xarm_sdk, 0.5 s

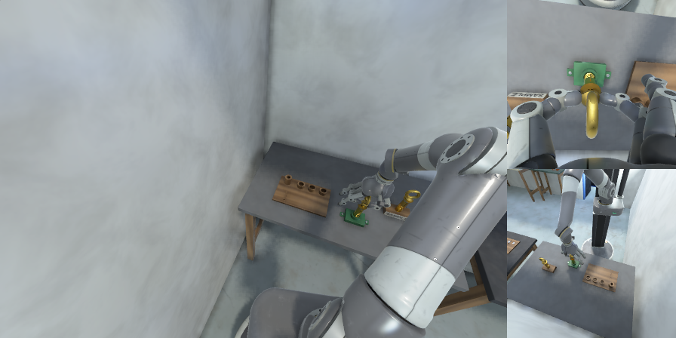R 592 -255 127, 1 4 -100, 22 98 4, 26, tips 0 -27 158, 30 95 176, 0 22 160, -30 94 177. Base. Camera 20 167 906, 68 9 -73, 13 -99 0
arm.set_servo_cartesian([592.2, -254.9, 127.1, 177.8, -0.1, 167.5])
arm.set_gripper_position(144)
arm.move_thumb(0.0, -27.2, 157.5)
arm.move_index(30.3, 95.0, 175.9)
arm.move_middle(0.0, 22.0, 159.7)
arm.move_ring(-30.3, 94.4, 176.5)
base.move(0.0, 0.0, 0.0)

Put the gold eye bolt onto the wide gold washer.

arm.set_servo_cartesian([592.0, -255.1, 121.4, 177.8, 0.1, 167.4])
arm.set_gripper_position(61)
arm.move_thumb(0.0, -18.4, 153.4)
arm.move_index(30.3, 95.3, 175.9)
arm.move_middle(0.0, 9.0, 153.5)
arm.move_ring(-30.3, 94.3, 176.6)
base.move(0.2, 0.0, 0.0)
